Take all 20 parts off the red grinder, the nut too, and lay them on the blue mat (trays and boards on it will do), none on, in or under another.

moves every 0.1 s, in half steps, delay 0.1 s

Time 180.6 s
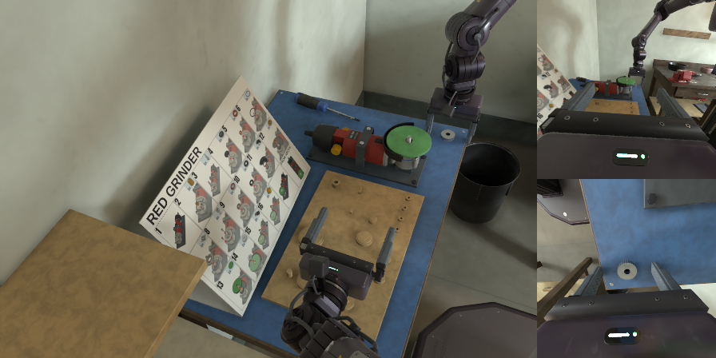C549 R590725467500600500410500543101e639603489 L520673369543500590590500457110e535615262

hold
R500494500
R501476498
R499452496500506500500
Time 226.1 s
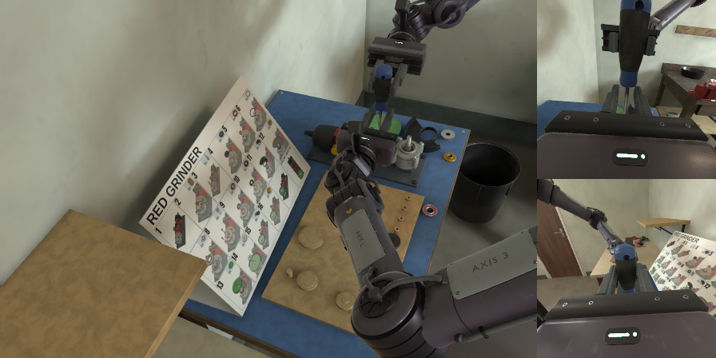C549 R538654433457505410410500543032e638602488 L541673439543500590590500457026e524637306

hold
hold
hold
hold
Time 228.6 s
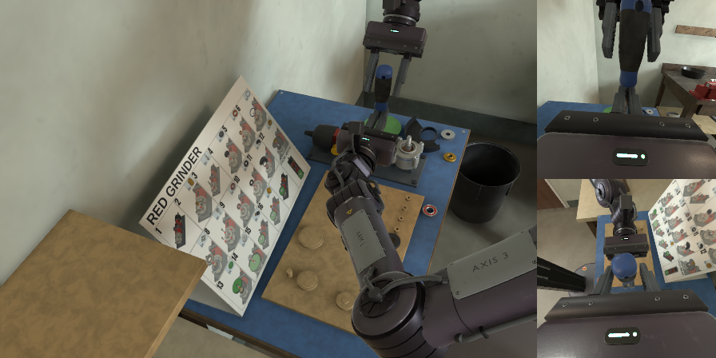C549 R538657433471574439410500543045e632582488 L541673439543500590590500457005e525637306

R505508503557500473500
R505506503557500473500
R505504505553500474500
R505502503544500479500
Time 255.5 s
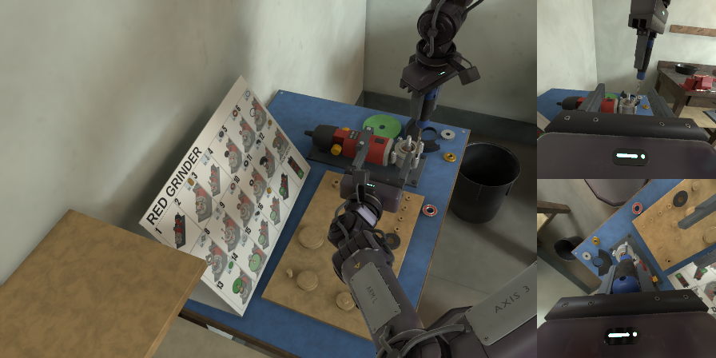C549 R561673435499600504412501452032e606567477 L540678414543500590590500457075e527633287

R504490499498584500500e500504502
R504494499500606500500e496508501
R504498499500616500500
R503498497500616500500
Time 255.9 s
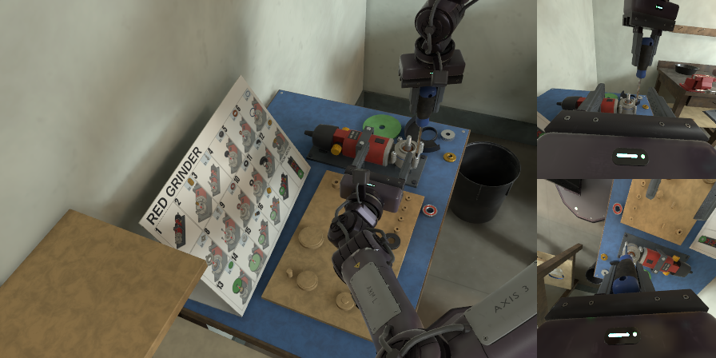C549 R561672435502600503403501525032e607569478 L540678414543500590590500457075e527633286

R503498497500616500500e497514505
R502498500502618500500
R502500500502618500500
R503500497500618500500
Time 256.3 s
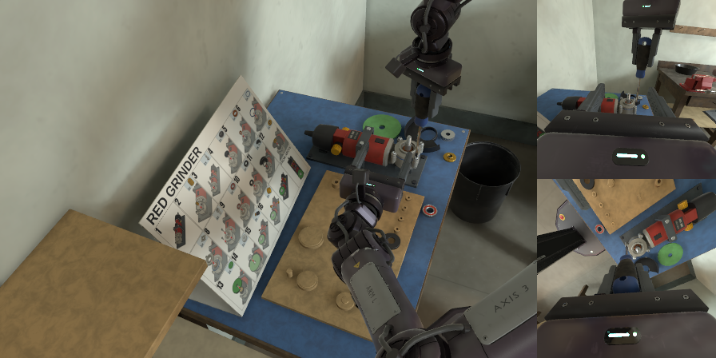C549 R561672435505600501459501591032e607573480 L540678414543500590590500457075e527633286

R503498497500616502500e510514508
R501498498500616500500
R501498498500618500500
R501498498502618500500e508516508
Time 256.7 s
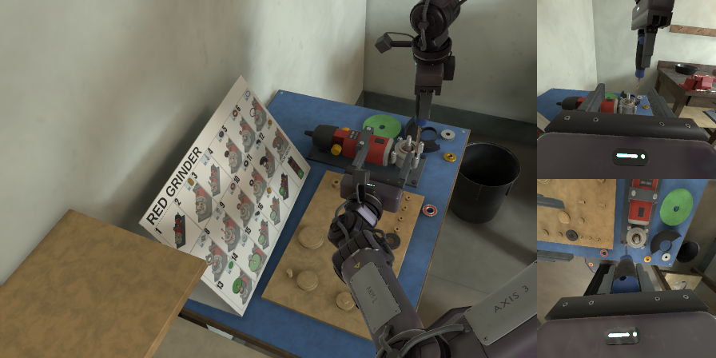C549 R561672434504600497545501589032e610577482 L540678414543500590590500457075e527633286

R501498498502618500500
R501500498500616500500e510512506
R501500498500616500500
R500498498500618500500
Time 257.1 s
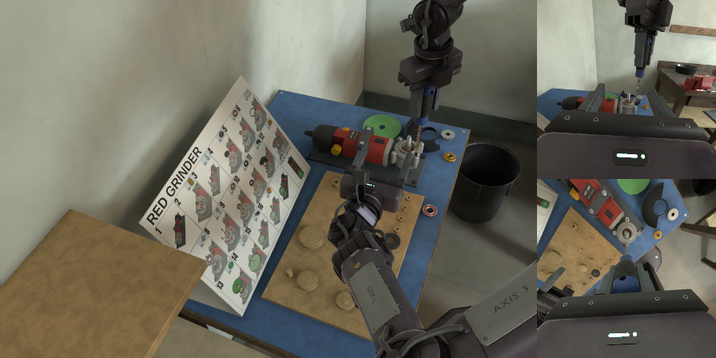C549 R561672434500600496598501521032e613580484 L540678414543500590590500457075e527633286

R500498500500618500500e502510501
R502498500500616500500e499488496
R500498500500618500500
R500498498500612500500e496502499
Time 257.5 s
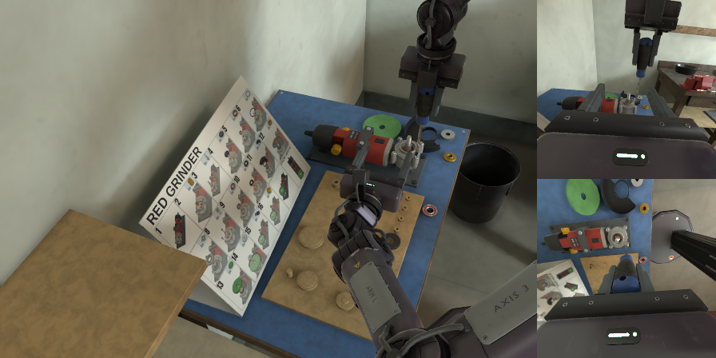C549 R561672434497600497577501437032e614580484 L540678414543500590590500457075e527633286

R501504498500582500500
R502506500500550500500
R502506500500524500500
R502506500500500500500
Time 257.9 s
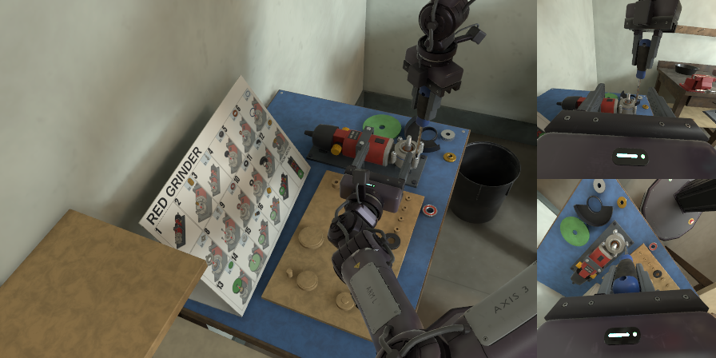C549 R561673434496600498543500410032e613581484 L540678414543500590590500457075e527633286

R504504499500452500500
R503504497500406500500e495490497
R504504499500386500500
R504504499500382500500
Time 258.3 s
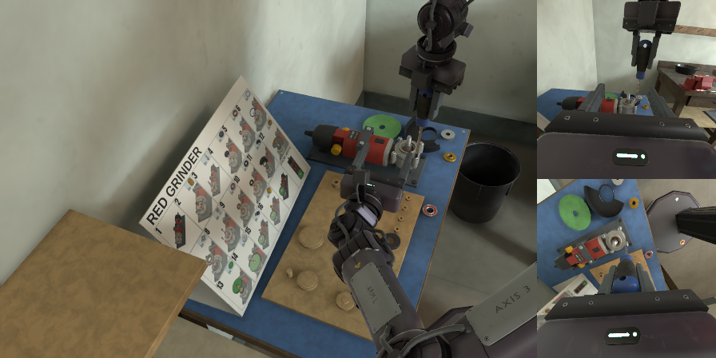C549 R561673434498600496585500448032e613579484 L540678414543500590590500457075e527633287

R504504499500382502500e492488494
R504504499500382502500
R502504500500382502500
R502504500500382502500
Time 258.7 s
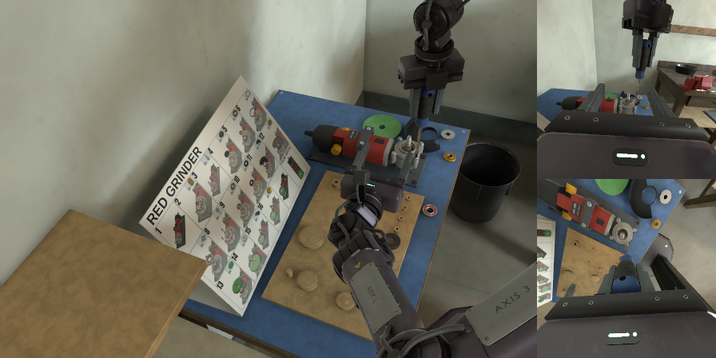C549 R561673434501600495594500533032e611577483 L540678414543500590590500457075e527633287

R502504500500384502500
R502504500500382502500
R502504501499382502500
R500504502499382502500e487484489
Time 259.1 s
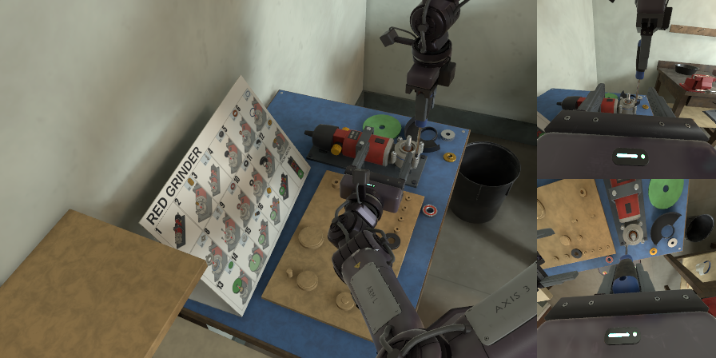C549 R562673434504600498535500594032e609575481 L540678414543500590590500457075e527633287

R500504500499382502500
R500504500499382502500
R500504500499382502500e489482488
R500504500498382500500
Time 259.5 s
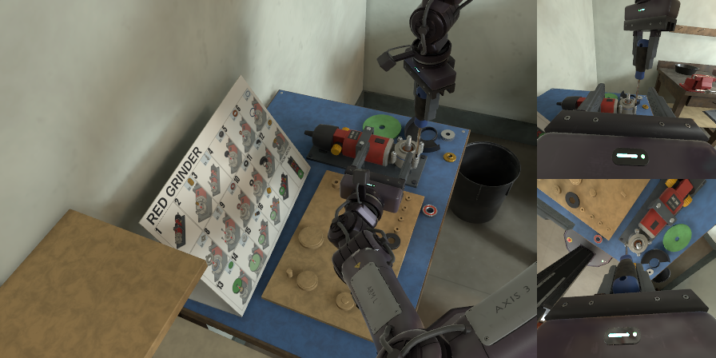C549 R561673435505600502450501587032e606570479 L540678414543500590590500457075e527633287

R501504498498382500500
R501504498499382502500
R501504498498382500500
R501504498498382500500e506514507
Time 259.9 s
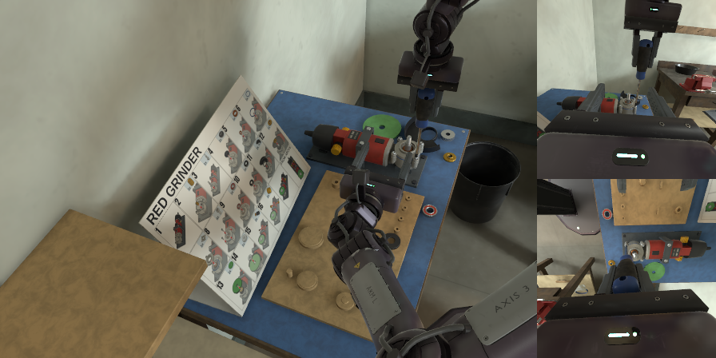C549 R561673435502600505401501517032e605567477 L540678414543500590590500457075e527633287

R501504498498382500500
R502504500498390500500
R502504500498430500500
hold
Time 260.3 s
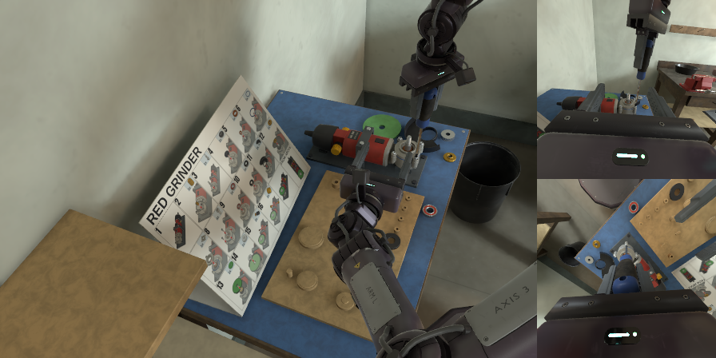C549 R561673435498600504415500447032e607568478 L540678414543500590590500457075e527633286

hold
hold
R501498498500526500500
R504490499500556500500
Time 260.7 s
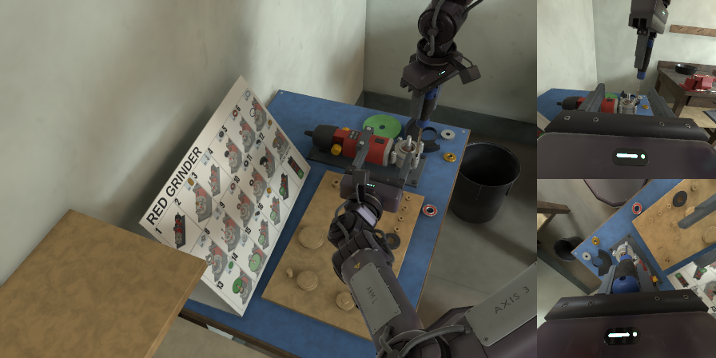C549 R561673435498600504412501452032e607568478 L540678414543500590590500457075e527633286

R504490499498584500500
R504494499500606500500e495510503
R504498499500616500500
R503498497500616500500
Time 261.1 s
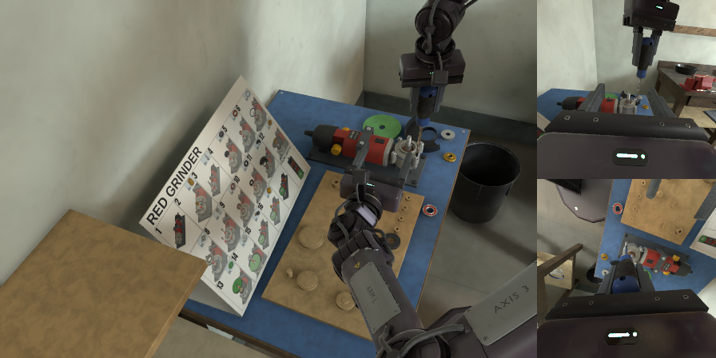C549 R561672435502600504403501525032e607570479 L540678414543500590590500457075e527633286

R503500497500616500500e499512504
R502498500500618500500
R501498498500618500500
R503498497502616500500
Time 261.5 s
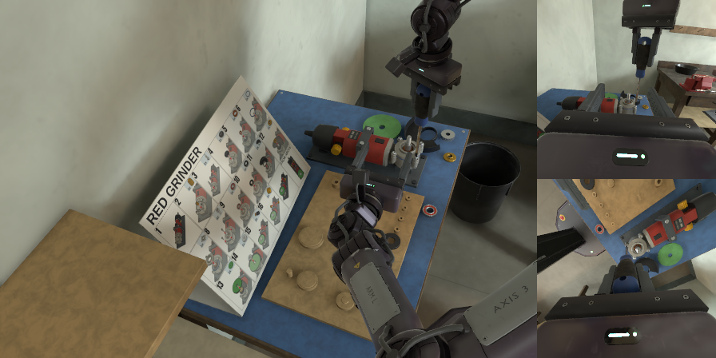C549 R561672434504600501449501586032e607573480 L540678414543500590590500457075e527633286

R503500497502616500500e506514509
R501500498500618500500
R501498498500618500500
R501498498500618500500e510512506
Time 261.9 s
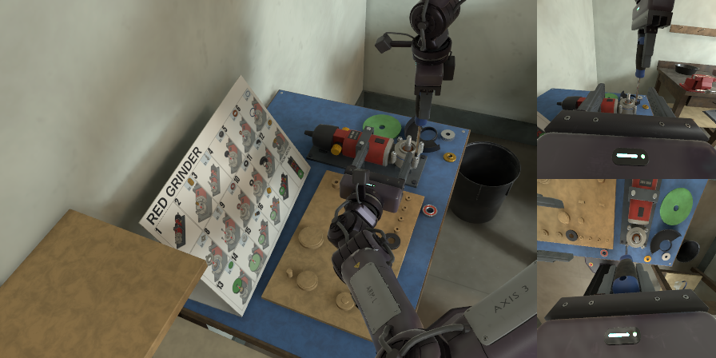C549 R561672434504600497545501589032e610578483 L540678414543500590590500457075e527633286

R501498498502616500500
R501498498502616500500
R501500498500616500500e509496502
R500500498500618500500
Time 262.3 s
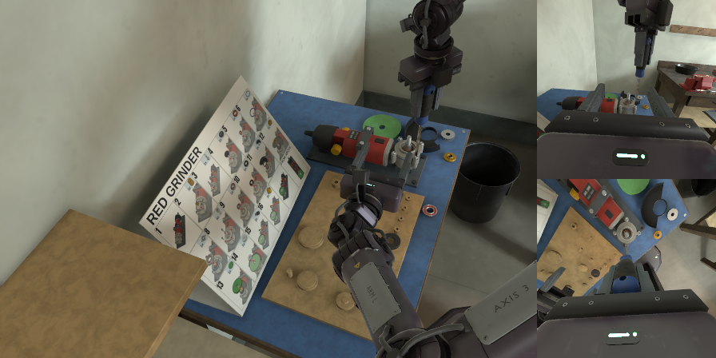C549 R561672434500600495598501521032e613579484 L540678414543500590590500457075e527633286

R500496500500618500500e504502501
R502498500500618500500
R500498500500616500500
R502500500500610500500e493500496
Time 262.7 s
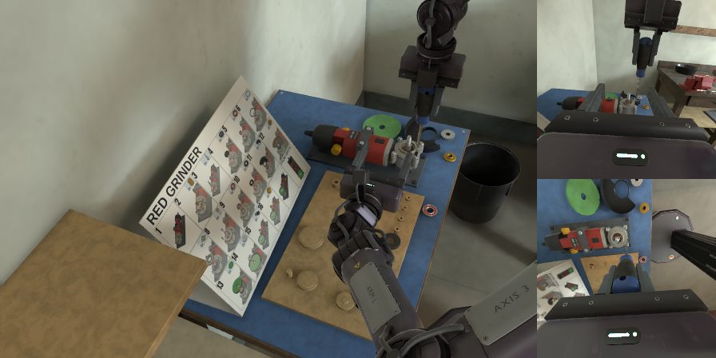C549 R561672434497600497578500437032e614581485 L540678414543500590590500457075e527633286

R502502500500582500500e492482494
R501504498500550500500
R501508498500524500500
R502508500500500500500
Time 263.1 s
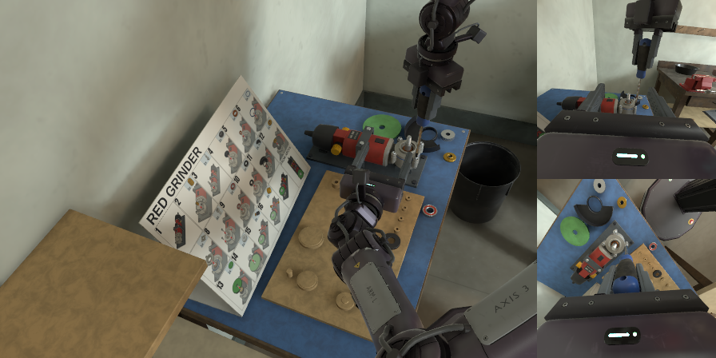C549 R561673434496600498544500410032e613579484 L540678414543500590590500457075e527633286

R502504500500452500500
R504504499500408500500e497492497
R504504499500386500500
R504504499500382500500
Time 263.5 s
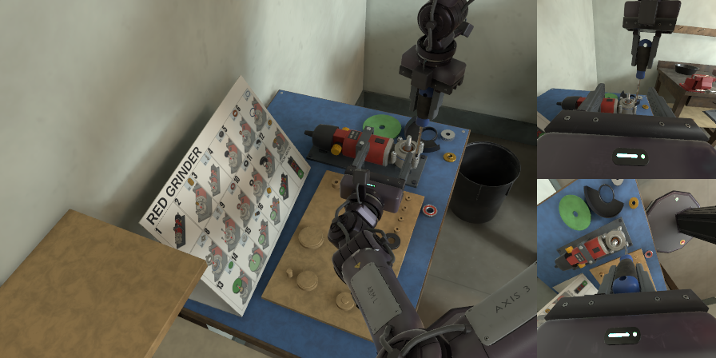C549 R561673434497600496585500448032e613578484 L540678414543500590590500457075e527633287

R504504499500382502500
R504504499500382502500
R502504500500382502500
R502504500500382502500e483486490
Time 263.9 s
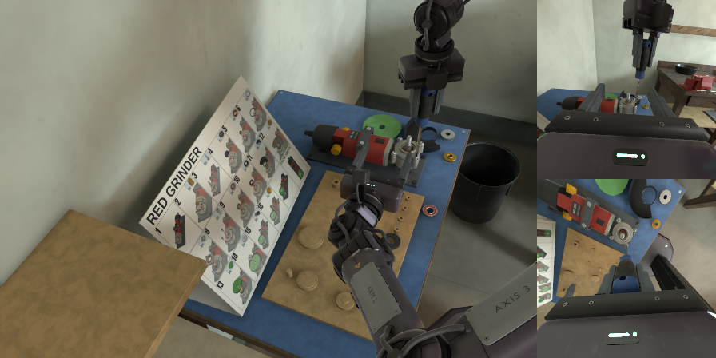C549 R561673434501600495595500533032e611577483 L540678414543500590590500457075e527633287

R502504500500382502500
R502504500500382502500
R502504501499382502500e486482487
R500504502498382500500
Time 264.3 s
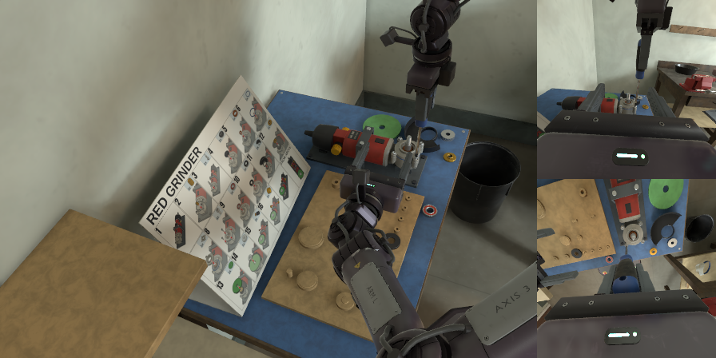C549 R562673434504600498545500589032e609574481 L540678414543500590590500457075e527633287

R500504500499382502500
R502504500499382502500e486484487
R502504500499382502500
R500504500498382500500e493502498
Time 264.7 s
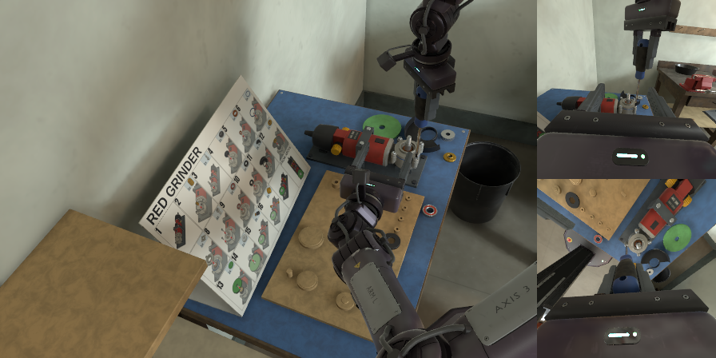C549 R562673435504600502450501587032e606568478 L540678414543500590590500457075e527633287

R500504498498382500500
R501504498498382500500
R501504498498382500500
R501504498498382500500e505502505
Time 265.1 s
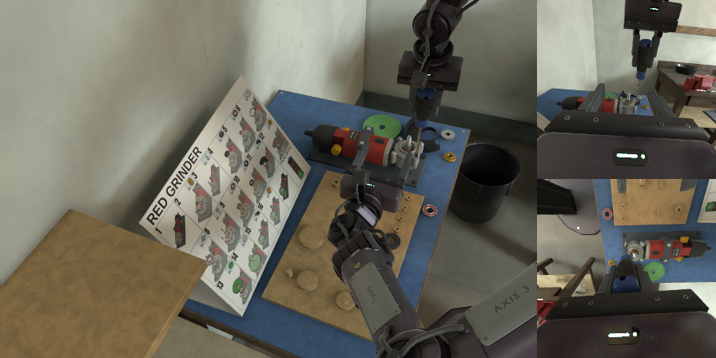C549 R561673435502600505401501517032e605567477 L540678414543500590590500457075e527633287

R501504498498382500500
R501504498498390500500
R502504500498430500500e503492497
hold
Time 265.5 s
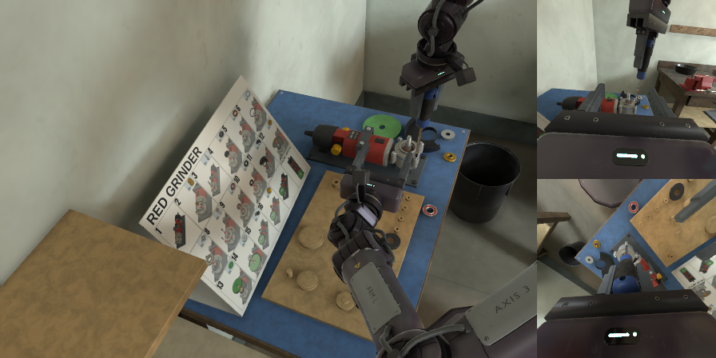C549 R561673435498600504415501447032e607566477 L540678414543500590590500457075e527633287

hold
R501504498500498500500
hold
R502504500498502500500
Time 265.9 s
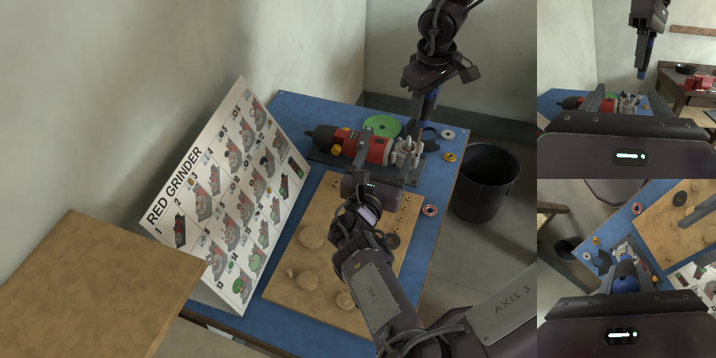C549 R561673435498600504416501445032e606565477 L540678414543500590590500457075e527633287

R504498499498526500500
R504490499500554500500
R503490497500584500500
R503494497500606500500
